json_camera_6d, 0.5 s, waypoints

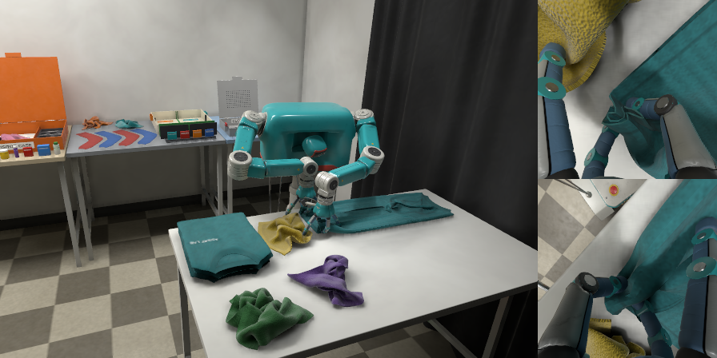R 158 144 1746, -3 92 39, 38 37 -85, 3, tips 0 -8 120, 84 0 118, 0 8 119, -85 0 117. L 216 208 1600, -3 92 39, -36 -37 85, 1, tips 0 8 120, 79 0 120, 0 -7 119, -80 0 120. Base. Camera 1615, 3 -92 -39
{"right": {"position": [0.158, 0.144, 1.746], "rotation": [0.926, -0.119, 0.358, 0.376, 0.369, -0.850], "gripper": 0.003, "thumb": [0.000, -0.008, 0.120], "index": [0.084, 0.000, 0.118], "middle": [0.000, 0.008, 0.119], "ring": [-0.085, 0.000, 0.117]}, "left": {"position": [0.216, 0.208, 1.600], "rotation": [-0.931, 0.114, -0.346, -0.363, -0.372, 0.855], "gripper": 0.001, "thumb": [0.000, 0.008, 0.120], "index": [0.079, 0.000, 0.120], "middle": [0.000, -0.007, 0.119], "ring": [-0.080, 0.000, 0.120]}, "base": [0.000, 0.000, 0.000]}

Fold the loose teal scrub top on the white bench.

{"right": {"position": [0.158, 0.138, 1.743], "rotation": [0.926, -0.120, 0.357, 0.376, 0.370, -0.850], "gripper": 0.000, "thumb": [0.000, 0.008, 0.108], "index": [0.084, 0.000, 0.118], "middle": [0.000, -0.016, 0.101], "ring": [-0.079, 0.000, 0.121]}, "left": {"position": [0.216, 0.204, 1.597], "rotation": [-0.931, 0.112, -0.347, -0.363, -0.372, 0.854], "gripper": 0.000, "thumb": [0.000, -0.010, 0.108], "index": [0.075, 0.000, 0.122], "middle": [0.000, 0.017, 0.100], "ring": [-0.076, 0.000, 0.122]}, "base": [0.000, 0.000, 0.000]}
